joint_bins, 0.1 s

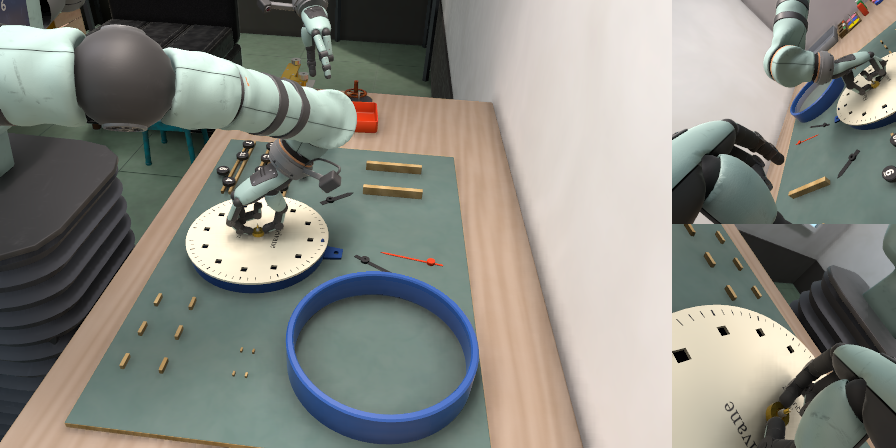R joints 102 11 -108 55 -81 113 -1, 442 4 33, -1 -1 -100, -95 -30 2, 6, tips 14 26 90, 15 51 92, 5 37 54. L joints 64 97 -66 104 163 -46 -59, 491 310 171, 15 -27 -95, -45 84 -31, 48, tips 13 2 104, 13 -80 105, 5 -36 62. Torso joints 215. Base. Camera 622 -597 520, -8 79 -60, 99 12 3

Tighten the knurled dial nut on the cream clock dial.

120 142 140 141 138 106 173 0 128 128 128 128 128 128 128 129 128 128 128 128 128 128 128 128 151 128 128 128 128 128 128 128 128 128 128 128 128 128
